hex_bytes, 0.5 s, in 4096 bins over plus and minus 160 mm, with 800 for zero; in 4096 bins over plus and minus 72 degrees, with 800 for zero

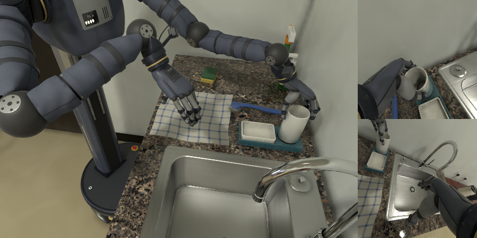R 2 451 502, 0 100 0, 80 0 -60, 96, tips 15 -12 123, 21 106 124, 4 106 125, -13 107 122, -28 104 102. L 393 552 573, -4 95 -31, -98 2 18, 64, tips 15 -8 124, 21 -86 125, 4 -88 125, -13 -82 122, -28 -84 109. Base. Camera 1589, 0 70 72, 100 0 0

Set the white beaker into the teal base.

8008008008008008000008008008008008008008008008008008008008008008007A98038F88008008007DB800800800800800800800800800800800800800800800800800800
